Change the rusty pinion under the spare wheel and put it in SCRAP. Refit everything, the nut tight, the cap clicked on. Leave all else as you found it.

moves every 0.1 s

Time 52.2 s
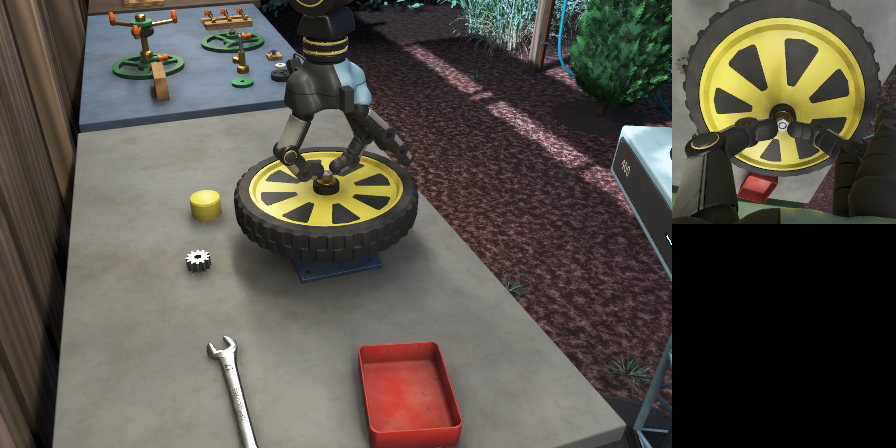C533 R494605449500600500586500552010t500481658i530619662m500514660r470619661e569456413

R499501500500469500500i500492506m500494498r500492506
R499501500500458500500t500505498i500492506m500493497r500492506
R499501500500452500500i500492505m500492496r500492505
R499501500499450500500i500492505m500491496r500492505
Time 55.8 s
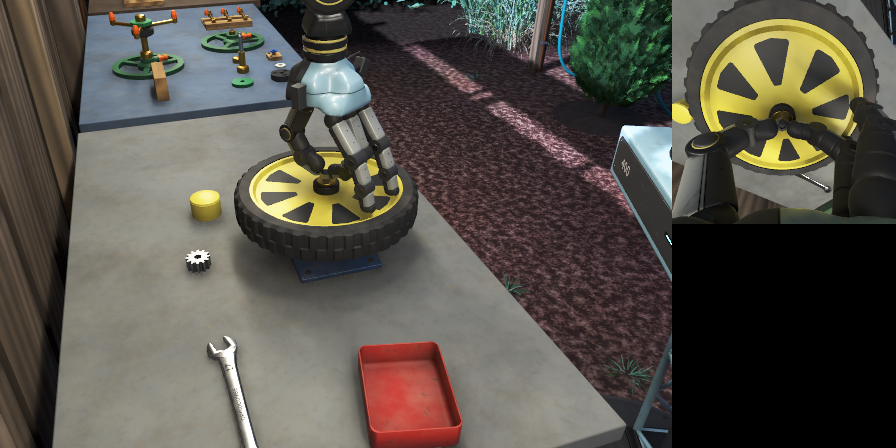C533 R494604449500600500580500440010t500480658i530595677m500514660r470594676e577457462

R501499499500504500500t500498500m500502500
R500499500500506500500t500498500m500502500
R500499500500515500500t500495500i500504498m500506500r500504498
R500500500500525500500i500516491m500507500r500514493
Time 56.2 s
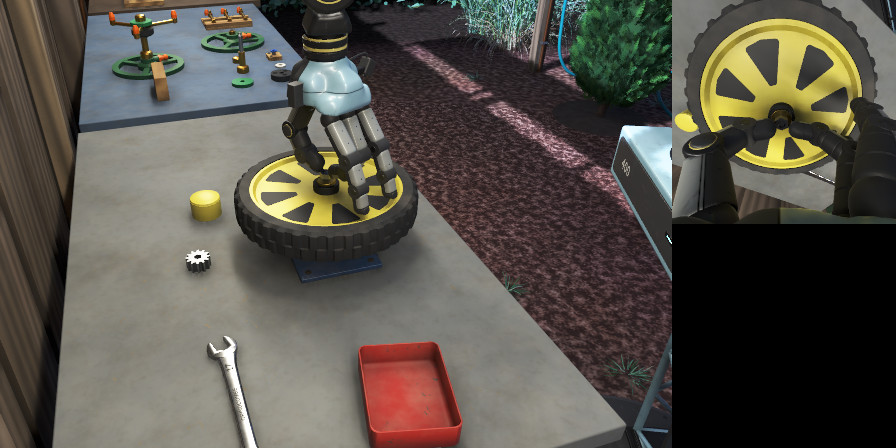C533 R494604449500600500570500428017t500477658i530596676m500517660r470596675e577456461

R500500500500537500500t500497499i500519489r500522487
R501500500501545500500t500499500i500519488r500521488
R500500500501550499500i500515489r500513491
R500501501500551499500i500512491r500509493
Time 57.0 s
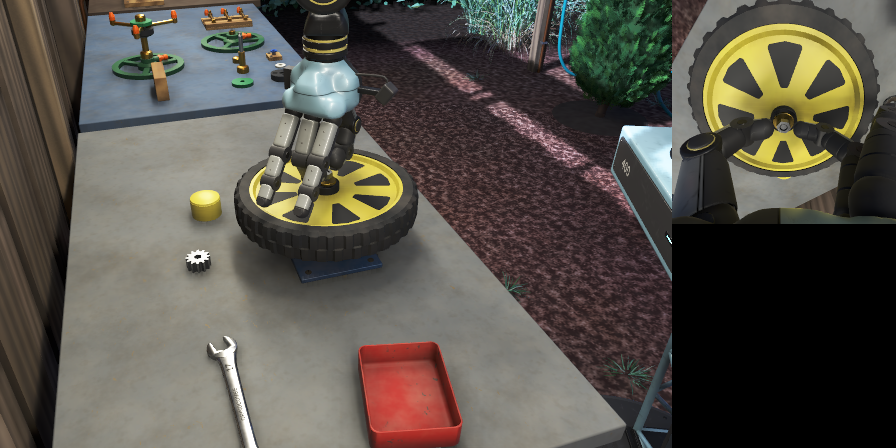C533 R494604449500600500445500416023t500475658i530622660m500522660r470621660e575454447

R500500500501550500500r500504496
R501500500500550500500i500504496r500503497
R500501501500549500500r500503497
R500501501500548500500r500505496
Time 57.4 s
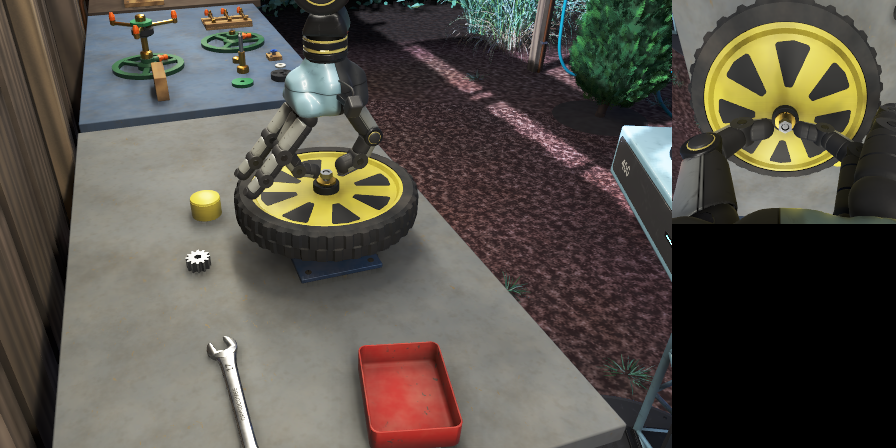C533 R494605449500600500404500472023t500475658i530622660m500522660r470621660e574453441

R500500500501548500500i500504496
R500500500501548500500i500503497r500503497
R500500500500548500500
R500500500500548500500
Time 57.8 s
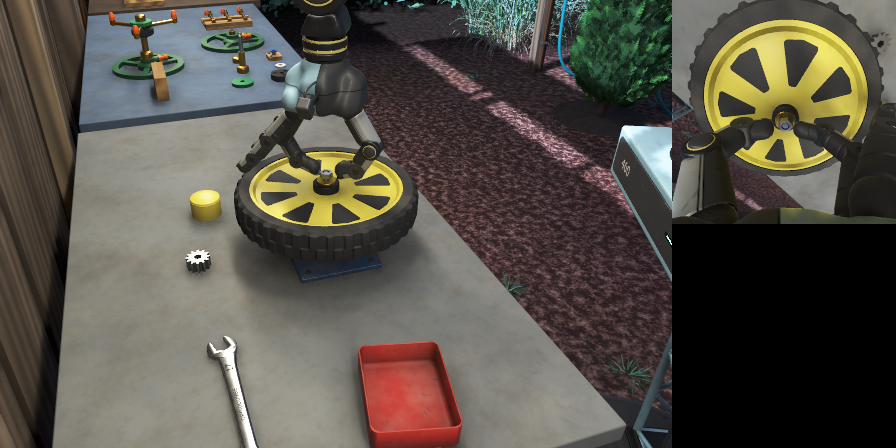C533 R494605449500600500408500539023t500475658i530621660m500522660r470625657e573453435

R500500500500548500500
R500500500501548500500i500503497
R500501500501549500500
R501501500500549500500
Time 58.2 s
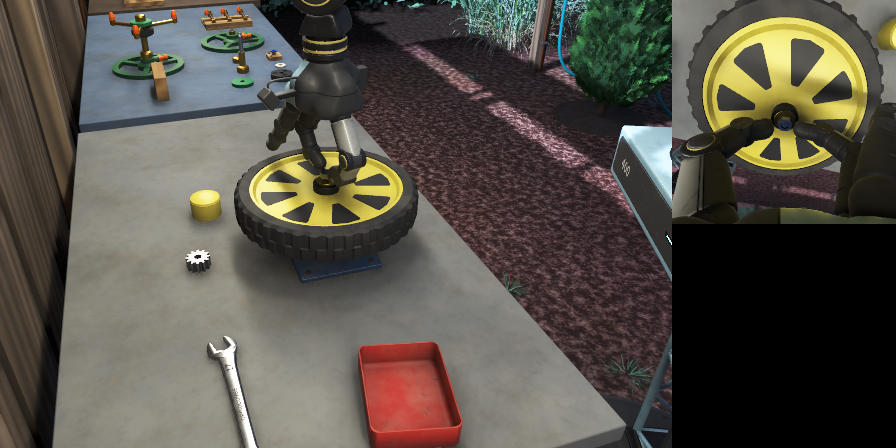C533 R494605449500600500454500589023t500475658i530620661m500522660r470625657e572453429

R500500500500550500500i500503497
R500500501501550500500
R500500500501550500500i500503497
R500500500501550500500i500503497
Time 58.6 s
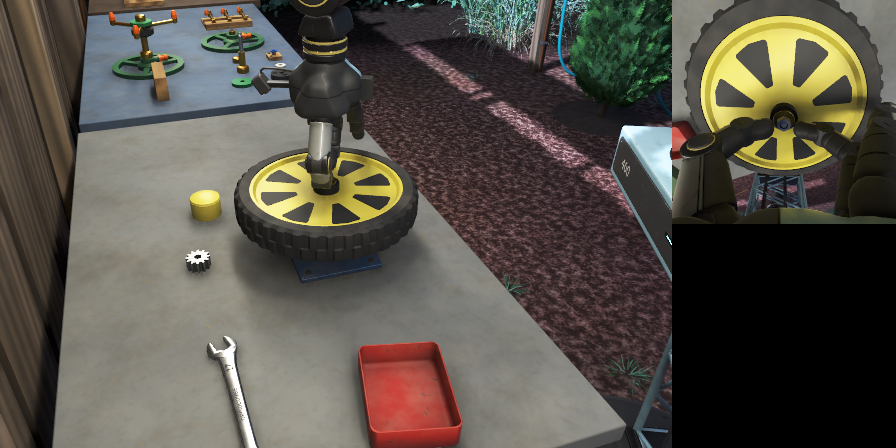C533 R494605449500600500523500597023t500475658i530618663m500522660r470625657e571454423

R500500501500550500500i500503497
R500500500500550501500i500503497
R500501500501550500500
R500500500501547500500
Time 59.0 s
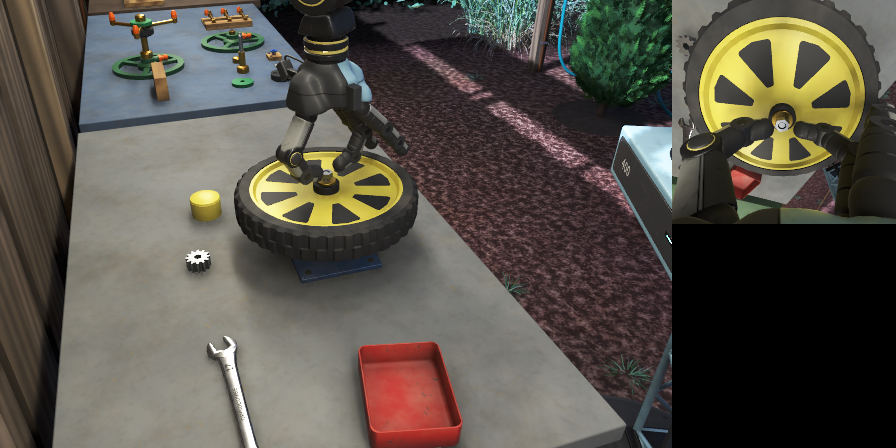C533 R495605449500600500581500558023t500475658i530616665m500522660r470625657e569455416

R499500500501531500500
Ri500506495
hold
hold
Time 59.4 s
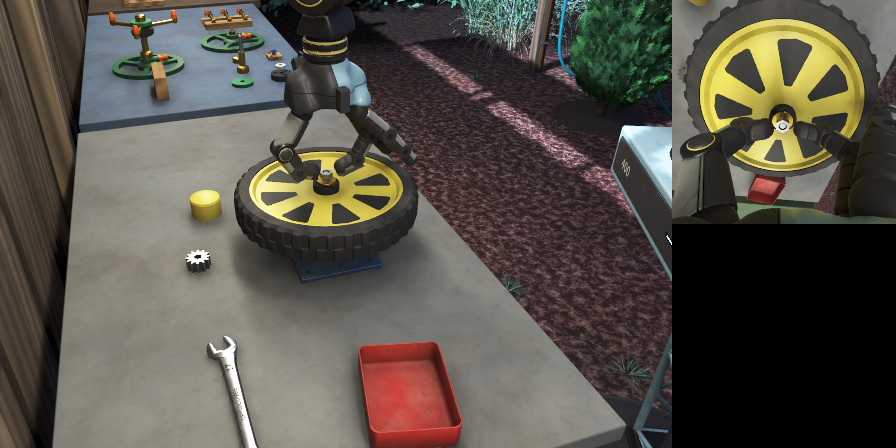C533 R494605449500600500591500542023t500475658i530618663m500522660r470625657e569456412

Ri500505496
Rt500504500i500507494m500497501
R500500500500499500500t500505500m500495501
R500500500500498500500t500505500m500495500
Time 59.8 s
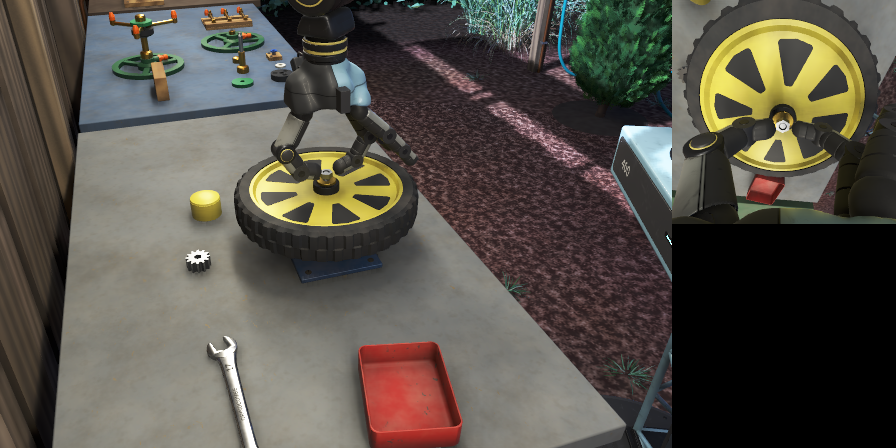C533 R494605449500600500590500543017t500478658i530624658m500519661r470625657e569456412

R501500500500497500500t500504500m500494500
R501500501500497500500t500504500m500494500
R500500501500497500500t500498500m500495500
R500500500t500499499m500499499
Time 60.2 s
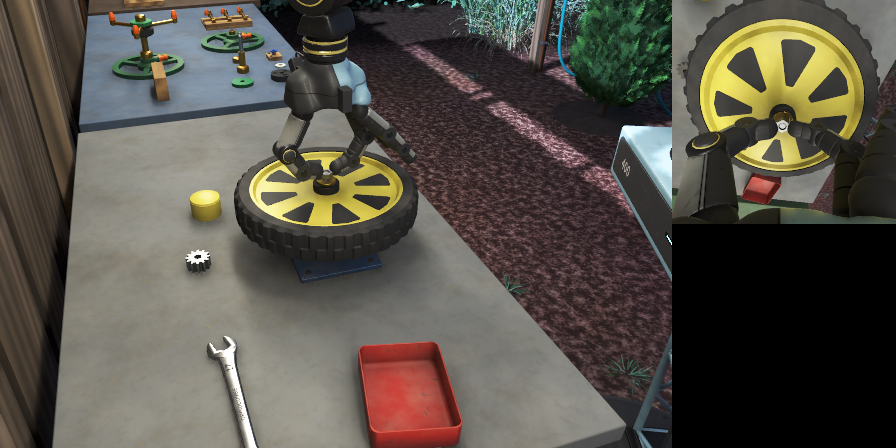C533 R494605449500600500589500547012t500479659i530625657m500515661r470625657e569456413

R500501500500498500500t500501498i500499501m500497497r500498502
R500500500500497500500t500503498i500496503m500495497r500493506
R500500500500497500500t500504499i500494505
R500500500500492500500i500494505r500492506
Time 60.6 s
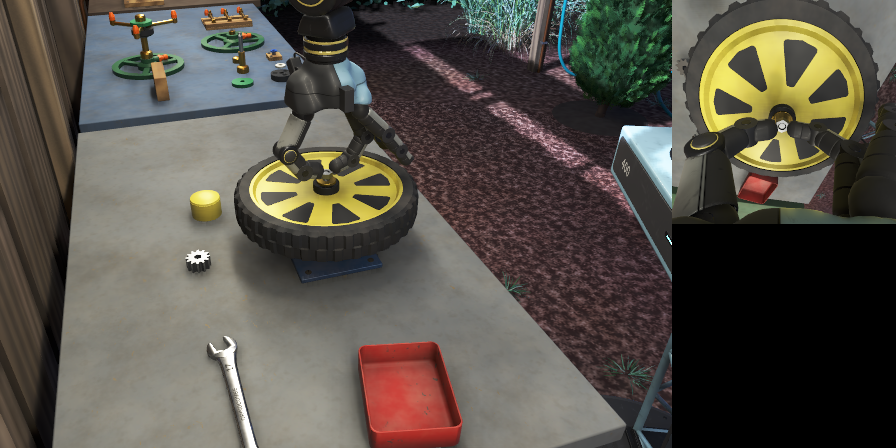C533 R494605449500600500587500550010t500480657i530620661m500514660r470619662e569456413

R500500500499482500500i500492506r500493505
R500501500499469500500r500493505
R500501500500458500500i500494504r500494504
R500501500500452500500i500495503
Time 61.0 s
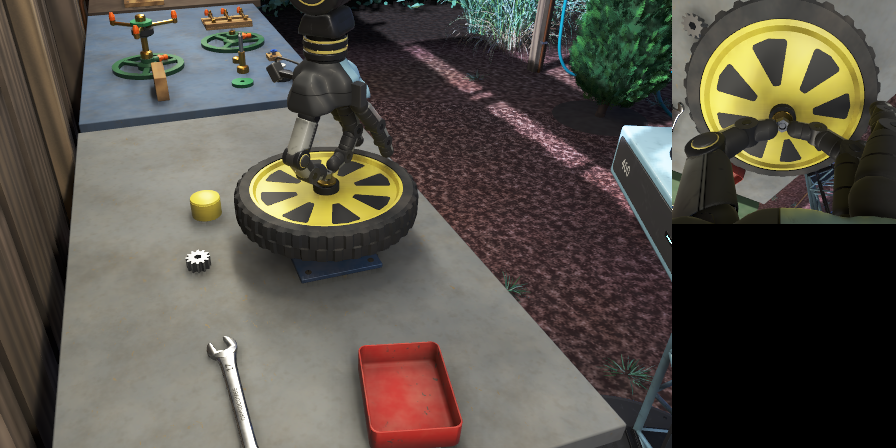C533 R494605449500600500555500584010t500480658i530613666m500514660r470611667e570455418

R499501500500450499500
R499501500500449499500
R499501500499449500500
R500501500499449500500
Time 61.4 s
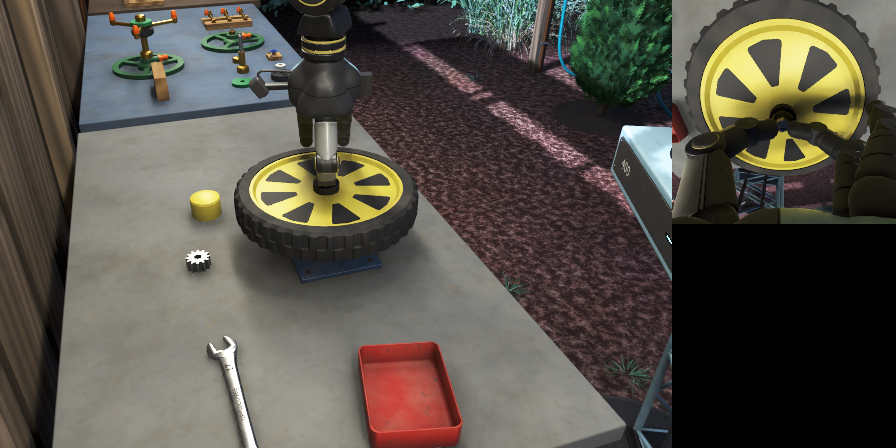C533 R494605449500600500487500599010t500481658i530610668m500514660r470610668e571454424

R500501500499449500500
R500501499500449500500
R500502499500449500500
R500502499499450500500
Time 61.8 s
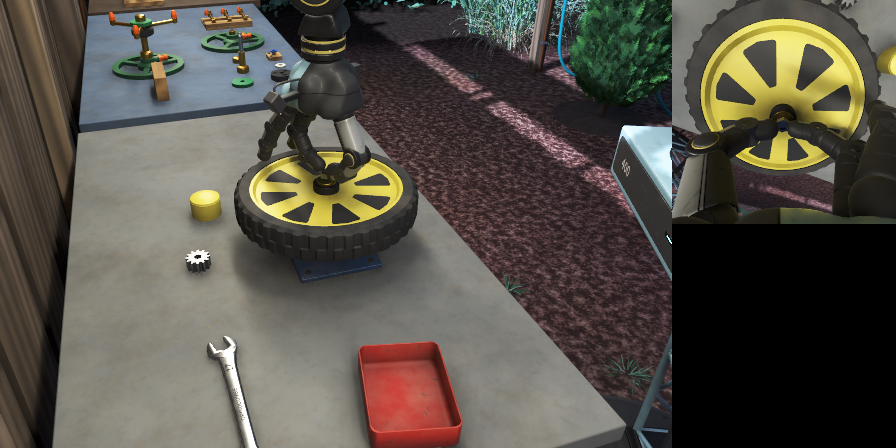C533 R494605449500600500425499566010t500481658i530610668m500514660r470610668e572454431

R500502499499450499500
R500502499499449499500
R500502498500449500500
R500502498499449500500
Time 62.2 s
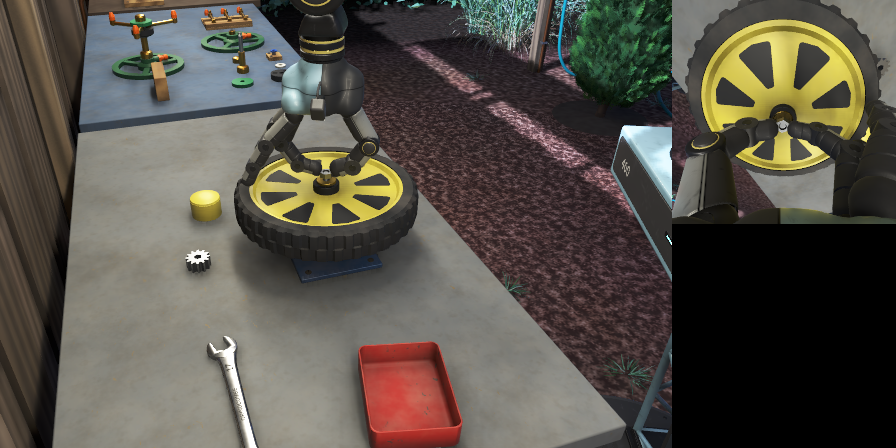C533 R493605449500600500400500501010t500481658i530610668m500514660r470610668e573454437

R500502498499449500500
R501502499499450500500
R501502499500450500500
R501502498500449500500
